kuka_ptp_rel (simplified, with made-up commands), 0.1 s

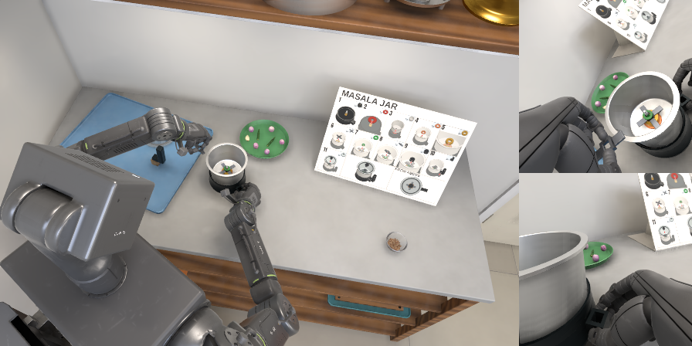R joints 29 5 -64 75 -11 -40 109, 525 131 24, 18 68 -71, 97 -25 0, 16, tips 13 23 104, 20 52 105, 5 52 106, -8 36 47, -18 35 43. L joints 16 51 -21 116 40 -71 25, 496 274 152, 0 1 -100, -98 18 0, 6, tips 14 -26 90, 15 -50 91, 5 -37 54, -9 -35 48, -18 -35 44. Torso joints 796. Base. Camera 43 -269 1082, 45 31 -83, 62 -78 5

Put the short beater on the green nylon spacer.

R: PTP_REL {A1 0.01, A2 0.02, A3 0.00, A4 0.09, A5 0.03, A6 -0.07, A7 -0.02}
R: GRIP(1.2)
L: PTP_REL {A1 4.03, A2 -0.75, A3 -4.79, A4 -1.89, A5 -0.28, A6 0.92, A7 1.31}
L: GRIP(0.0)
